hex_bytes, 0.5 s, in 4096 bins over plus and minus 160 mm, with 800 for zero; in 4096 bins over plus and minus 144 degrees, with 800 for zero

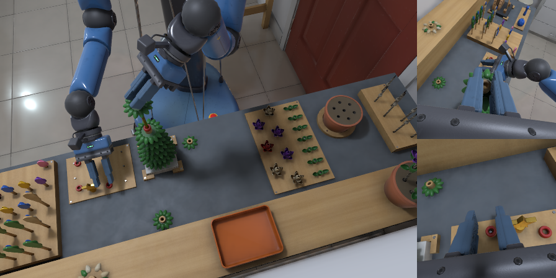R -316 823 270, 21 60 -77, -97 0 -25, 28. L -170 548 364, -67 60 -43, -54 0 84, 16. Base. Camera 883, -2 90 44, 100 2 0

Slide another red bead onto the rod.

765801876800800800B267D07F5836800800800FFF800800800
